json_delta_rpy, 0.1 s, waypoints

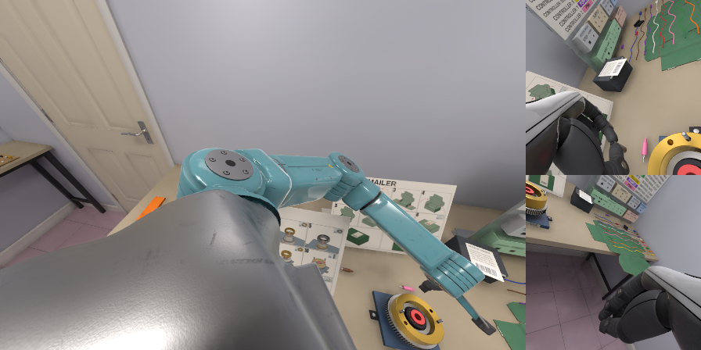R 331 -350 164, 4 6 -100, 98 18 5, 0, tips 16 43 124, 23 53 125, 6 50 125. L 547 130 147, 0 0 -100, -97 -25 0, 0, tips 18 -36 106, 19 -55 107, 7 -44 65. Base. Head 75 41. Camera 50 81 714, 19 73 -66, 97 -25 0

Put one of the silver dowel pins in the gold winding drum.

{"right": {"position": {"x": 0.1, "y": 0.1, "z": 0.5}, "rotation": {"roll": 0.1, "pitch": 0.0, "yaw": 0.0}, "thumb": {"thumb_x": -0.7, "thumb_y": 2.6, "thumb_z": -0.7}, "index": {"index_x": 0.3, "index_y": -1.8, "index_z": -1.1}, "middle": {"middle_x": 0.5, "middle_y": -0.9, "middle_z": -0.9}}, "left": {"position": {"x": 0.3, "y": -14.8, "z": -17.8}, "rotation": {"roll": 0.0, "pitch": 0.0, "yaw": 4.6}, "thumb": {"thumb_x": 0.8, "thumb_y": -2.8, "thumb_z": -1.5}, "index": {"index_x": 0.5, "index_y": 1.9, "index_z": -0.8}, "middle": {"middle_x": 0.0, "middle_y": -0.1, "middle_z": 0.0}}, "base": {"forward": -0.3, "left": 0.2, "turn_left": 0.0}, "head": {"pan": -0.1, "tilt": 0.0}}
